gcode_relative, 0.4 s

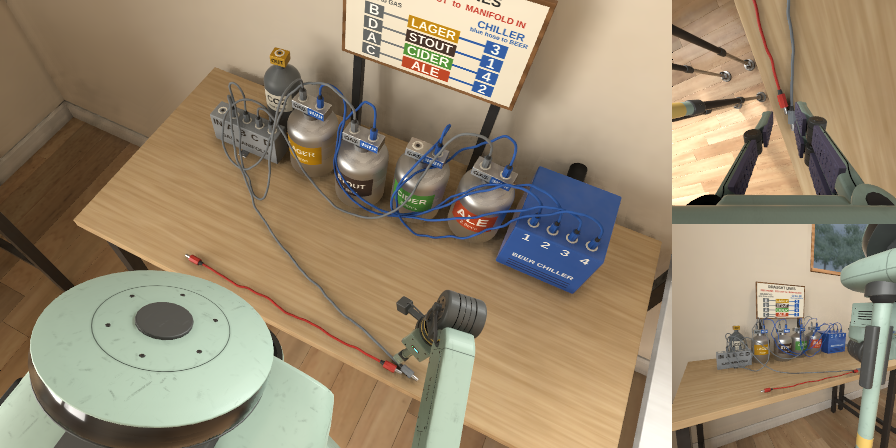R 434 -233 898, -6 23 -97, 94 -33 -13, 27. Base. Camera 65 -249 1950, 47 23 -85, 46 -89 1

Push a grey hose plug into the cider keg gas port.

G91 G1 X-2.8 Y-25.1 Z-28.2 A-10.2 B-2.2 C2.9 S27.5
